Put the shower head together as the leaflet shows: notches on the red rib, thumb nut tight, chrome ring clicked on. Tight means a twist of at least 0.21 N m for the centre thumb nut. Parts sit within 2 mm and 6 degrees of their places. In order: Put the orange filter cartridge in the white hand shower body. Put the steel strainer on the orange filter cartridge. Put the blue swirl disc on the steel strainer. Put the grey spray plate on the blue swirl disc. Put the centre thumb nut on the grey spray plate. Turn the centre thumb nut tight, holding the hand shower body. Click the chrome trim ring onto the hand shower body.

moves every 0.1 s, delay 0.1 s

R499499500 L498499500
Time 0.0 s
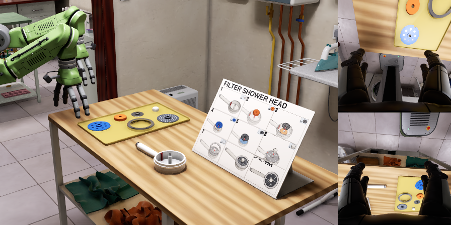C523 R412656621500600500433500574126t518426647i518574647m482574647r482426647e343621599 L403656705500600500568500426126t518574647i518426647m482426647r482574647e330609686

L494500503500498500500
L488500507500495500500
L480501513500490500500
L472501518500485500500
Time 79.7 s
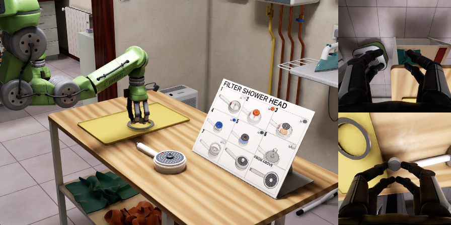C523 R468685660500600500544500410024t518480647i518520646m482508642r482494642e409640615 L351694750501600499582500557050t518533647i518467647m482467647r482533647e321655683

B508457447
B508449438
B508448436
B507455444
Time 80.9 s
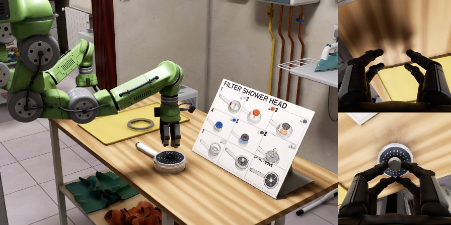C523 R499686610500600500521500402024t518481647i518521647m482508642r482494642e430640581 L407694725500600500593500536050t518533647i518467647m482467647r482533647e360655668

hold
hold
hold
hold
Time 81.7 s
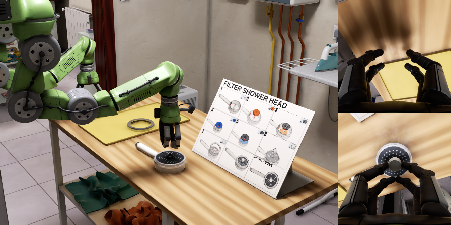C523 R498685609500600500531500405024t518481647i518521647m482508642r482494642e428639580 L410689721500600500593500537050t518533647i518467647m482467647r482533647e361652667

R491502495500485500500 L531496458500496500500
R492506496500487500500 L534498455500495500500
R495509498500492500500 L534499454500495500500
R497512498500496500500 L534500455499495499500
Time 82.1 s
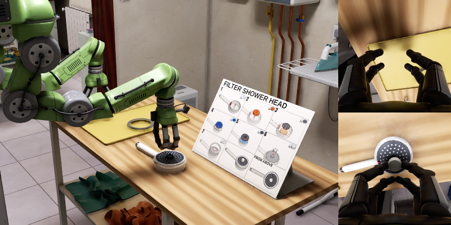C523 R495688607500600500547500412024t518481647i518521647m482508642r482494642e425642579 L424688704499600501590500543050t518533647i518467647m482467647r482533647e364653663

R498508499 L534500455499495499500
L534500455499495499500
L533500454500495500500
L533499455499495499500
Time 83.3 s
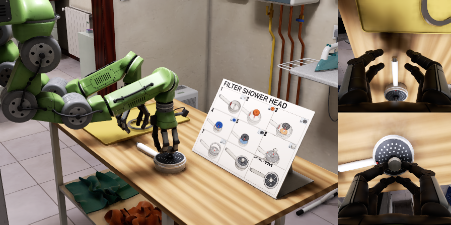C523 R495690607500600500548500412024t518481647i518521647m482508642r482494642e424643579 L466689649499600500580501561050t518533647i518467647m482467647r482533647e394653650

L519502474
L512506483500498499500
L506510492
L502512498
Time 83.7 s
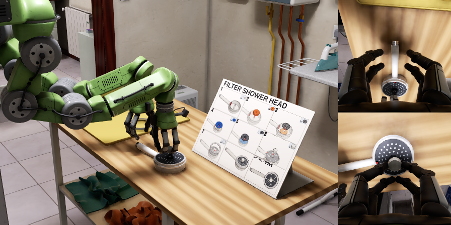C523 R495690607500600500548500412024t518481647i518521647m482508642r482494642e424643579 L473692641499600501578500563050t518533647i518467647m482467647r482533647e400652646

L499508500
L499503500499500499500
hold
hold
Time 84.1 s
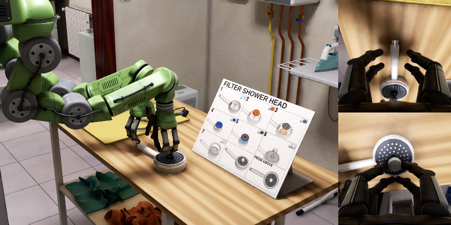C523 R495690607500600500548500412024t518481647i518521647m482508642r482494642e424643579 L473694641500600500578501563050t518533647i518467647m482467647r482533647e399653646

hold
L498499501
hold
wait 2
R499504502 L498507501
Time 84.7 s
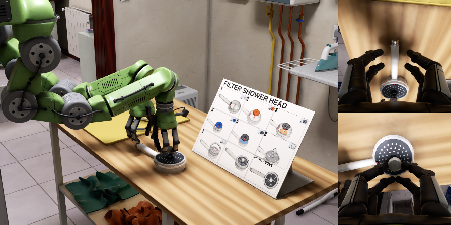C523 R495690607500600500548500412024t518481647i518521647m482508642r482494642e424643579 L473694641500600500578500563050t518533647i518467647m482467647r482533647e399654646

R499508503 L498515501
R499510503 L498519502
R499509502t500510497i500485495 L499517501
L498517500500499499500
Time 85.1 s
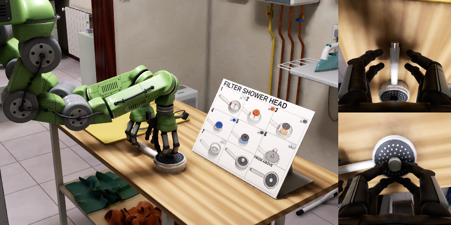C523 R495694608500600500548500412024t518481647i518521647m482508642r482494642e424645579 L473701641499600500578501563050t518533647i518467647m482467647r482533647e398656647

R498502500 L498515500
L499509500
L500503501
hold
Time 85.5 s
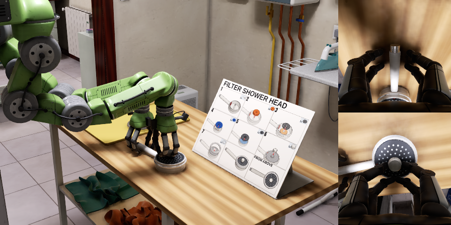C523 R495694608501600500548500412024t518481647i518521647m482508642r482494642e424645579 L473705641500600500577500564050t518533647i518467647m482467647r482533647e397657647

hold
R498501502500513501500t500511496i500482494m500496499r500503499 Lt500497500i500503500m500503500r500497500
R497501504500528501500t500514495i500478492m500493497r500507497 Lt500495500i500505500m500505500r500495500
R497501507500543500500i500478491m500493497 L499499500t500495500
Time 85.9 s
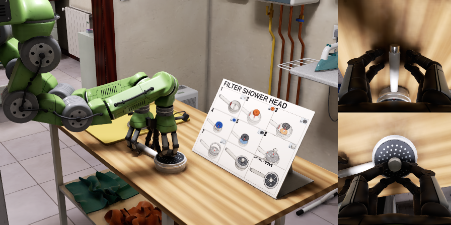C523 R495694608500600500532500405024t518481647i518520647m482507642r482494642e425646579 L473705641500600500577500564046t518531647i518469647m482469647r482531647e397657647

R498501509500553500500 Lt500494500i500505500m500505500r500495500
R500501509500559500500i500480492m500495498r500505498 Lt500494500i500505500m500505500r500495500
R502501509500560501500 Lt500494500i500505500m500505500r500495500
R504501508500561501500 Lt500494500i500505500m500505500r500495500
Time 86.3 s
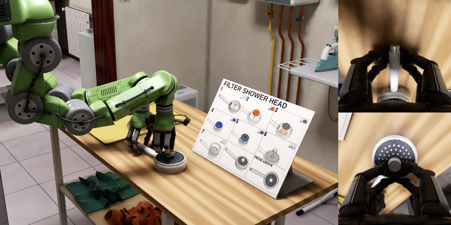C523 R495694612500600500456500410023t518481647i518520646m482507642r482495642e427650581 L473705641500600500577500564033t518524647i518475647m482475647r482525647e397657647

R506501507500560500500t501513495i500481493m500496498r500504498 Lt500494500i500505500m500505500r500495500
R507501505500560500500 Lt500494500i500505500m500505500r500495500
R508501503500560500500 Lt500494500i500505500m500505500r500495500
R508501501500561500500 Lt500500499i500505500m500505500r500495500
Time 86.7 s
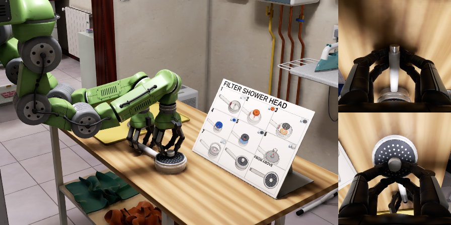C523 R498694614500600500404500472023t519481646i518520646m482507642r482495642e431653583 L473705641500600500577500564022t518518647i518480647m482480647r482520647e397657647

R508501499500561500500e510505503 Li500500499m500501500r500495500
R508501496500561500500e508502501 Lt500493498i500508498m500507498r500493498
R507501494500561500500e506500500 Lt500481493i500522491m500522491r500479491
R505501493500560500500e505500499 Lt500472488i500536482m500535481r500465481
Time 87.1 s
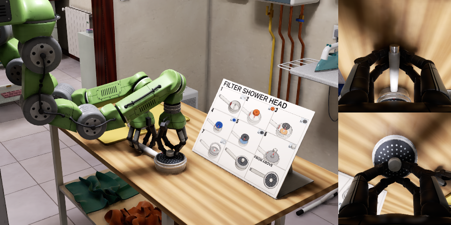C523 R502694613500600500416500554023t519481646i518520646m482507642r482495642e434654584 L473705641500600500577500564020t518516647i518481646m482481647r482517647e397658647

R504501492500560500500e504502498 Lt500471485i500540477m500539477r500462477
R502501491501560500500e502502497 Lr500464478
R500501490500561500500e499501497 L499498500500500500500t500473485
R498501490500561500500e498501496
